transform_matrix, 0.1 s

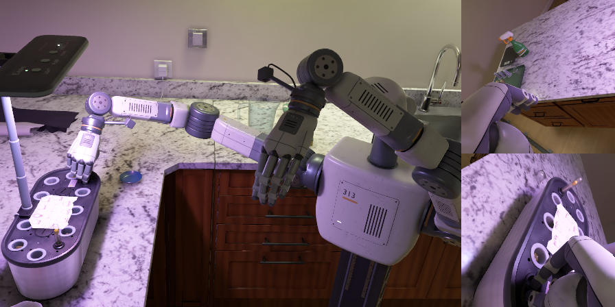R 442 -728 132, 12 -17 -98, 84 54 1, 0, tips 15 39 124, 16 55 126, 6 44 71, -10 40 63, -21 39 57. L 511 -99 413, 0 0 -100, -100 0 0, 96, tips 15 12 123, 21 -106 124, 4 -106 125, -13 -107 122, -28 -104 102. Base. Camera 1184 205 881, -75 -45 -49, -54 84 6
right matrix: -0.522 0.844 0.121 0.442 0.827 0.536 -0.169 -0.728 -0.207 0.012 -0.978 0.132; gripper: 0.000; thumb: 0.015 0.039 0.124; index: 0.016 0.055 0.126; middle: 0.006 0.044 0.071; ring: -0.010 0.040 0.063; little: -0.021 0.039 0.057
left matrix: 0.001 -1.000 0.000 0.511 -1.000 -0.001 0.000 -0.099 0.000 0.000 -1.000 0.413; gripper: 0.096; thumb: 0.015 0.012 0.123; index: 0.021 -0.106 0.124; middle: 0.004 -0.106 0.125; ring: -0.013 -0.107 0.122; little: -0.028 -0.104 0.102
base: 0.000 0.000 0.000

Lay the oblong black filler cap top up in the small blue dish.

right matrix: -0.523 0.844 0.121 0.442 0.827 0.536 -0.169 -0.728 -0.207 0.012 -0.978 0.141; thumb: 0.016 0.044 0.123; index: 0.016 0.050 0.125; middle: 0.006 0.044 0.069; ring: -0.010 0.040 0.061; little: -0.021 0.040 0.055
